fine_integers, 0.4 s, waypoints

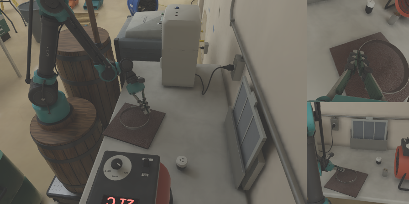R 181 468 57, 59 49 -64, 63 -77 0, 4. Camera 949 622 828, -73 -11 -67, -13 99 -3
18120,46829,5742,-24606,-8747,-11464,399

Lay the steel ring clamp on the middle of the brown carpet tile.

18019,46971,3101,-24624,-8755,-11468,3299
